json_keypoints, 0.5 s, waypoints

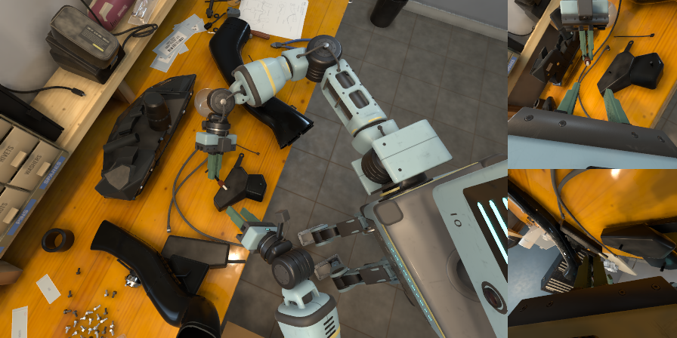R 461 -423 1054, 43 73 -53, -77 -1 -64, 6. L 436 -291 1080, 31 -82 -48, -63 20 -75, 45. Camera 452 -192 1770, -14 -27 -95, -92 39 3
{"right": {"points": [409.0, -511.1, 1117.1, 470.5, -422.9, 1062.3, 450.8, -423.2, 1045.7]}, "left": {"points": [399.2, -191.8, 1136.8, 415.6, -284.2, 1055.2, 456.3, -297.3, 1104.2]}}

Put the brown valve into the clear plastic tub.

{"right": {"points": [385.2, -568.5, 1180.4, 442.2, -522.7, 1084.6, 426.5, -529.5, 1074.2]}, "left": {"points": [376.4, -132.4, 1199.9, 392.6, -224.5, 1117.9, 433.5, -237.8, 1166.8]}}
